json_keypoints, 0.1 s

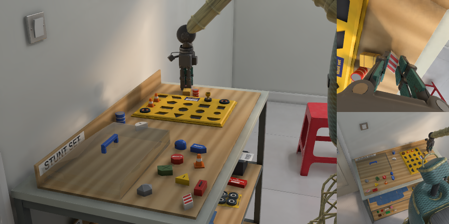R 788 -506 845, 0 0 -100, 3 -100 0, 25. Camera 295 1398 1512, 27 -88 -38, -96 -28 -3
{"arm": {"points": [787.1, -506.4, 964.7, 787.1, -483.8, 844.7, 788.4, -528.9, 844.7]}}

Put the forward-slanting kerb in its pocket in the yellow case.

{"arm": {"points": [787.7, -491.7, 1000.9, 787.9, -473.7, 880.9, 789.0, -509.2, 880.9]}}
